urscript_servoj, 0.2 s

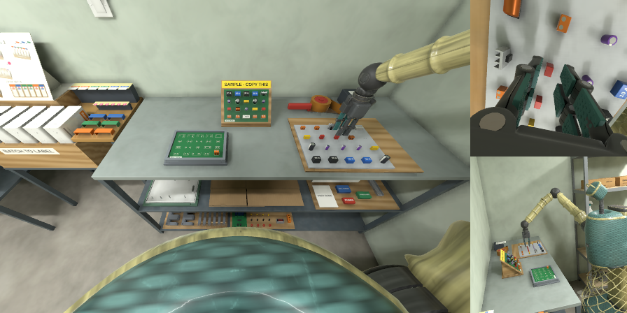R joints 154 41 -3 105 -48 -51 105, 663 -525 75, 0 -1 -100, -100 8 0, 28. Torso joints 509. Base. Camera 127 -7 554, 65 -5 -76, -7 -100 0
servoj([2.6793, 0.7174, -0.0465, 1.8328, -0.8318, -0.8909, 1.8345])
rq_move(190)
set_torso([0.509])
set_base([0.000, 0.000, 0.0000])

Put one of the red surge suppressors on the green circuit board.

servoj([2.6562, 0.7217, -0.0469, 1.8347, -0.8422, -0.8678, 1.8358])
rq_move(204)
set_torso([0.510])
set_base([0.000, 0.000, -0.0003])
